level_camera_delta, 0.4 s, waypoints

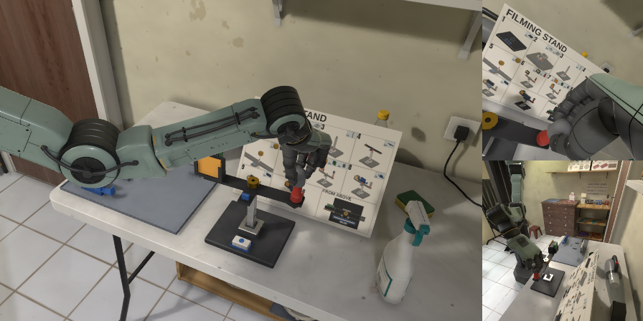R 142 605 724, 0 100 -1, 63 1 77, 21, tips 20 35 148, 31 74 150, 8 76 150, -13 52 67. Camera 862, 1 62 79, 100 -2 0

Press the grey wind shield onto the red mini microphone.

R500511500500500500484t505534487i497481493m499483493r500500500
